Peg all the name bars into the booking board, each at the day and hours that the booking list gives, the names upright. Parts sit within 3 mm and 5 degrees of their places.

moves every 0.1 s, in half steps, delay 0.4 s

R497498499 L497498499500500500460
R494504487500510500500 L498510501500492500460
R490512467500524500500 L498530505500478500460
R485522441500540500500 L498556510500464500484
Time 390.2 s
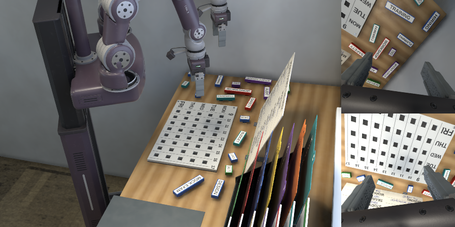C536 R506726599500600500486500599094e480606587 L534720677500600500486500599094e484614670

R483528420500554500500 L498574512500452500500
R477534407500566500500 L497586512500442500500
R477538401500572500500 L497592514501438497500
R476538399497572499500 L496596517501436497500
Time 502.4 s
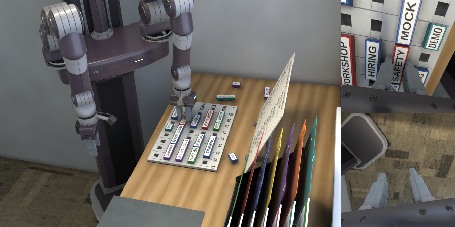C536 R412759558500600500498500400042e413633554 L493775614500600500405500530024e495648610

L500482504
L502464506
L516460517500510500500
L532466534500522500507
L549480553500536500500
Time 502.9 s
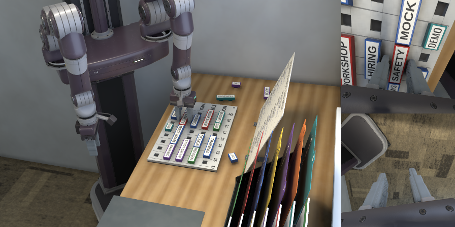C536 R412759558500600500498500400042e413633554 L493775614499600500405500530035e495648610

L562492567499546498500
L569498573501550497500
L569498575502552499500
L571498574502552499500
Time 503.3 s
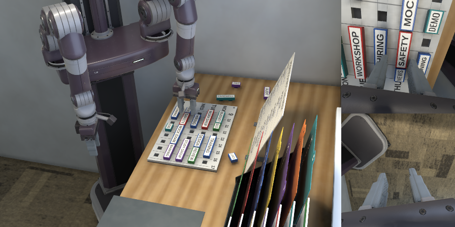C536 R412759558500600500498500400042e413633554 L497767619499600499408500540042e498641616

L571500574501552497500
L570500572501552497500e536502574
Re500500500 L571498574503552497500e544500566
Re498500501 L571496574504552498500e543500564
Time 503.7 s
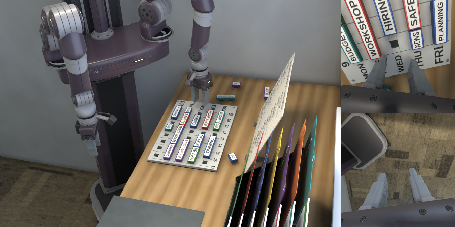C536 R412759558500600500498500400042e413633554 L512767634499600499429500570042e512640632

Re497500503 L573498573502550499500e540500563
Re497500503 L569498568502548499500e548502560
Re497500503 L565498565501546497500e548500556
L565496564501544497500
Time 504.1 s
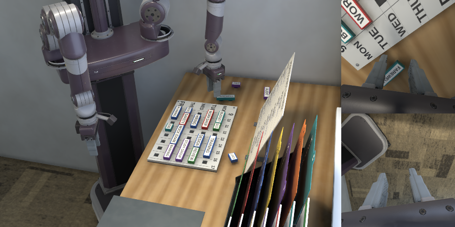C536 R412759558500600500498500400042e413633554 L527767650499600499460500592042e522640649

L562498563502544499500
Re498500501 L552500556502542499500e517506540
L542504543499534498500e505512531
L529504527499522498500e495512518
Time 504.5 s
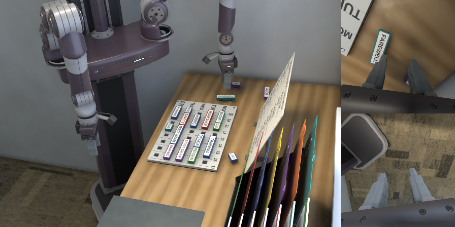C536 R412759558500600500498500400042e413633554 L541767664500600499494501600042e534640662

L512500512
hold
hold
hold
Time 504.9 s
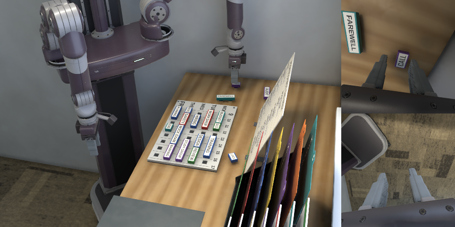C536 R412759558500600500498500400042e413633555 L551768674500600499522501598042e538642671

hold
L495520504500502500500
L493540505
L494538502
